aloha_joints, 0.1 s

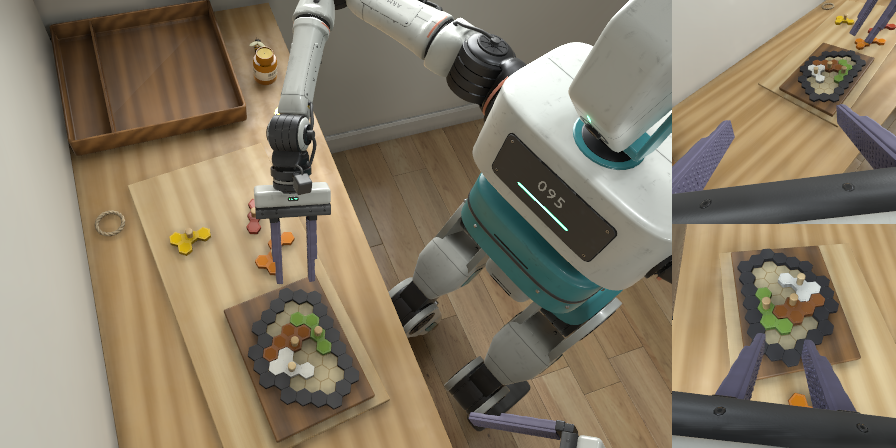R joints 100 79 -119 121 -80 35 -28, 434 -214 97, 33 56 -76, 86 -50 0, 46. L joints 17 51 6 126 -91 81 -21, 449 208 239, 45 -66 -60, -84 -54 -4, 128. Torso joints 316. Base. Camera 714 142 1083, -36 -35 -87, -79 60 8
[0.301, 0.892, 0.113, 2.192, -1.595, 1.409, -0.369, 1.00, 1.749, 1.372, -2.075, 2.121, -1.398, 0.609, -0.482, 0.36, 0.316, 0.000, 0.000, 0.000]

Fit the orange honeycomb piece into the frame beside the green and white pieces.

[0.300, 0.892, 0.113, 2.192, -1.596, 1.409, -0.369, 1.00, 1.735, 1.442, -2.057, 2.021, -1.197, 0.726, -0.820, 0.37, 0.317, 0.000, 0.000, 0.000]
